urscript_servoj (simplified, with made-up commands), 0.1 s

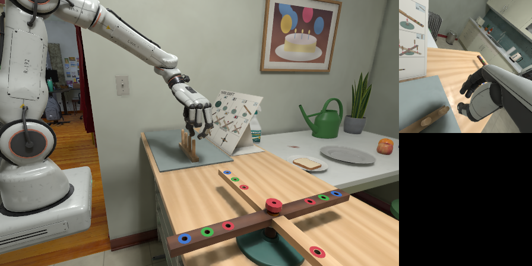R joints -19 5 111 -63 75 78, 576 37 141, -1 -2 -100, 50 -87 1, 24, tips 22 44 176, 33 89 178, 9 89 178, -14 57 92, -30 55 83. Torso joints 471. Base. Camera 247 -666 367, 42 86 -28, 90 -43 1
servoj([-0.3262, 0.0935, 1.9410, -1.1032, 1.3021, 1.3547])
rq_move(210)
set_thumb([0.022, 0.044, 0.176])
set_index([0.033, 0.089, 0.178])
set_middle([0.009, 0.089, 0.178])
set_ring([-0.014, 0.057, 0.092])
set_little([-0.030, 0.055, 0.083])
set_torso([0.471])
set_base([0.000, 0.000, 0.0000])

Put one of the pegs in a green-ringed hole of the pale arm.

servoj([-0.3728, 0.0848, 1.9509, -1.0779, 1.2399, 1.3194])
rq_move(204)
set_thumb([0.021, 0.042, 0.176])
set_index([0.033, 0.091, 0.178])
set_middle([0.009, 0.091, 0.178])
set_ring([-0.014, 0.057, 0.094])
set_little([-0.030, 0.056, 0.085])
